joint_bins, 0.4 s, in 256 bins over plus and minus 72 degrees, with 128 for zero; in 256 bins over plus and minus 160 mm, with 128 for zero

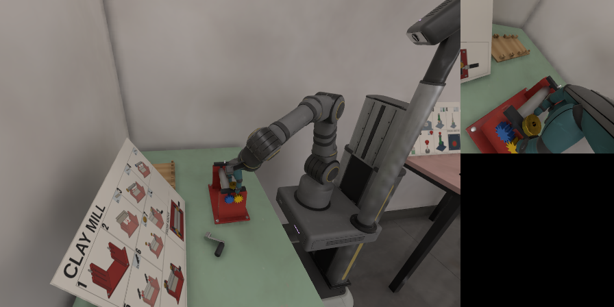R joints -18 11 15 91 -37 92 117, 434 103 137, 3 1 -100, 17 -98 0, 27, tips 12 12 105, 13 68 106, 5 37 60. Torso joints 386. Base. Camera 567 614 536, -19 -85 -48, -98 19 5

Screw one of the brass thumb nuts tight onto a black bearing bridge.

130 129 127 126 127 129 121 85 128 128 128 128 128 128 128 127 129 128 128 128 128
